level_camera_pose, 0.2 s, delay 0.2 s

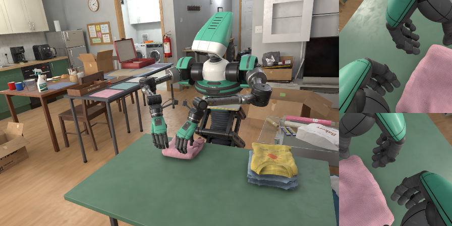R -67 553 1085, 10 98 19, 5 18 -98, 42, tips 15 18 124, 21 75 125, 4 76 125, -12 76 122, -28 78 110. L 32 554 1032, 10 98 19, 84 -19 51, 42, tips 15 -18 124, 21 -75 125, 4 -76 125, -13 -76 122, -28 -78 109. Base. Camera 628, -3 34 94, 100 9 0
R483638521510598519505518402042t500500500i500500500m500500500r500500500l500500500 L508639508510598519584481551042t500500500i500500500m500500500r500500500l500500500 B500500500

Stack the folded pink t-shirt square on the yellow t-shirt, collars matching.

R483639521i500499500m500499500r500499500l500499500 L508639508510598519584482551042m500501500
